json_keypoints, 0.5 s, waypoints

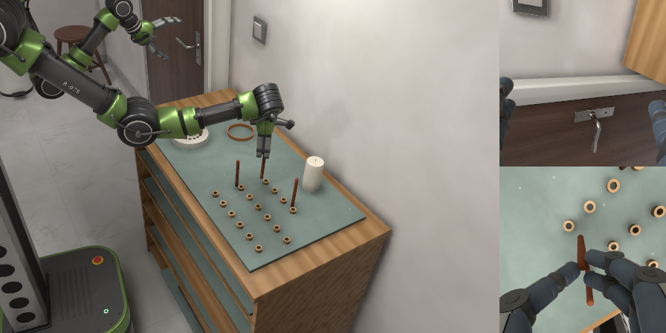R 716 -255 1020, 1 -1 -100, -44 -90 1, 3, tips 0 -11 145, 12 11 147, -12 7 146. L 576 326 1161, 91 19 -38, -37 -8 -93, 126, tips 0 75 145, 12 -74 147, -12 -74 147. Base. Camera 229 -1209 1825, 33 70 -63, 92 -37 6
{"right": {"points": [715.4, -253.3, 1139.7, 721.2, -244.3, 1019.6, 711.2, -265.1, 1019.8], "thumb": [0.0, -11.0, 145.1], "index": [11.5, 11.0, 147.0], "middle": [-11.5, 7.4, 145.7]}, "left": {"points": [466.8, 303.0, 1206.5, 548.7, 320.2, 1093.7, 602.3, 332.3, 1229.1], "thumb": [0.0, 75.2, 145.4], "index": [11.5, -74.1, 146.5], "middle": [-11.5, -74.1, 146.5]}, "base": [0.0, 0.0, 0.000]}

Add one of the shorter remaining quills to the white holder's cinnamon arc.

{"right": {"points": [630.4, -53.9, 1142.5, 635.2, -49.1, 1022.2, 629.3, -69.2, 1023.0], "thumb": [0.0, -9.6, 144.6], "index": [11.5, 8.6, 146.0], "middle": [-11.5, 7.3, 145.6]}, "left": {"points": [467.0, 303.7, 1206.2, 548.9, 320.7, 1093.4, 602.5, 333.0, 1228.8]}, "base": [-0.1, 0.0, 0.000]}
